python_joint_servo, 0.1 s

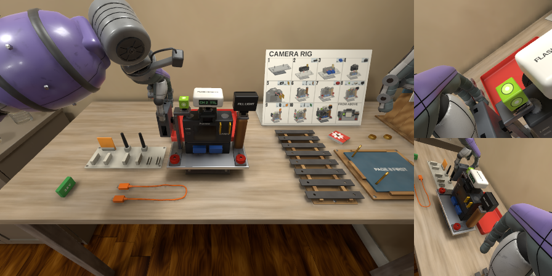R joints 154 83 -83 120 114 -85 4, 388 -272 320, 0 0 -100, 76 64 0, 22, tips 15 21 124, 15 72 125, 6 43 74, -10 40 66. L joints 118 38 -72 102 59 -88 59, 592 113 198, 0 0 -100, -100 1 0, 54, tips 15 -13 125, 24 -82 125, 7 -82 125, -11 -43 55. Torso joints 371. Base. Head 0 40. Camera 189 0 440, 77 0 -64, 0 -100 0
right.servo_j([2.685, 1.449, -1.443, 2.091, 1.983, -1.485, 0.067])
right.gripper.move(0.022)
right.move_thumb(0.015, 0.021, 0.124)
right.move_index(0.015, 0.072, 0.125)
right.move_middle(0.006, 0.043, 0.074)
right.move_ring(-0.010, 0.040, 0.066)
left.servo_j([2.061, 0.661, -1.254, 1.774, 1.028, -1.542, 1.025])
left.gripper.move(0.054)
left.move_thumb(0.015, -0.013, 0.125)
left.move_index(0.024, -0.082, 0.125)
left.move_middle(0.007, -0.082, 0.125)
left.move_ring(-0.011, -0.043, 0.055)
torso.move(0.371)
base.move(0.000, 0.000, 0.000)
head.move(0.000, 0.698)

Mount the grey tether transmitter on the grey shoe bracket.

right.move_index(0.016, 0.073, 0.125)
left.servo_j([2.060, 0.659, -1.254, 1.774, 1.026, -1.542, 1.028])
left.gripper.move(0.039)
left.move_thumb(0.017, -0.042, 0.118)
left.move_index(0.022, -0.066, 0.124)
left.move_middle(0.006, -0.066, 0.121)
